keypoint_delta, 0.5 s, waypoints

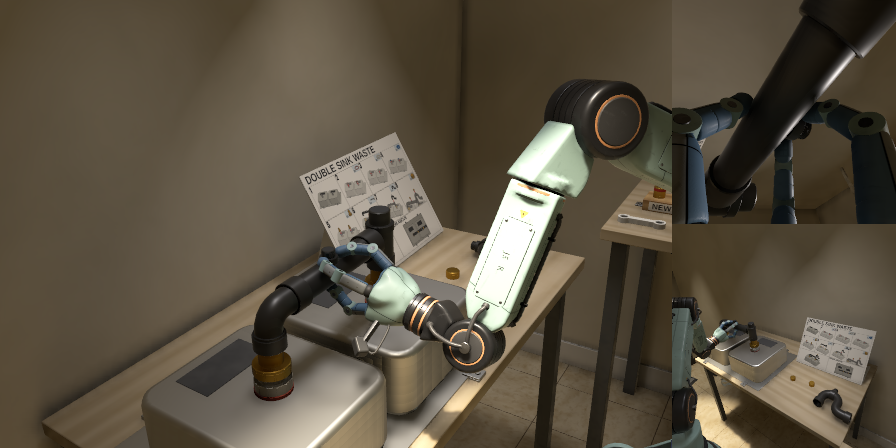R -28 457 917, -78 -24 57, 16 -97 -19, 42, tips 0 -39 147, 20 13 145, -21 11 145. Base. Camera 725, -2 39 92, 100 5 0

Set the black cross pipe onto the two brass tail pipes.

R501501500493544509507457492t500483500i526514500m474515501 B500500500
